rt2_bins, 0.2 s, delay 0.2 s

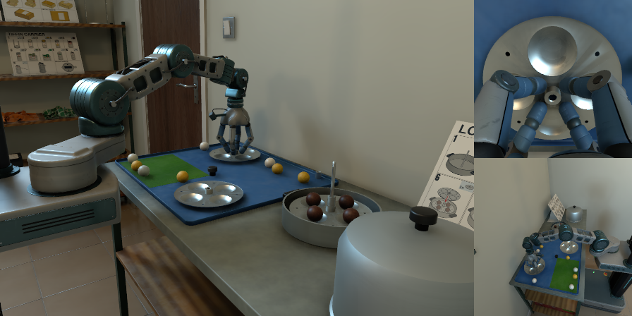R 693 250 855, 0 0 -100, 71 71 0, 30, tips 0 -25 157, 25 0 157, 0 25 157, -25 0 157. Base. Camera -79 -905 1243, 54 79 -29, 83 -56 1

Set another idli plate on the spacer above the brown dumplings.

0 128 128 128 128 128 128 228 128 129 128 125 128 128 128 126 128 131 128 128 128 128 128
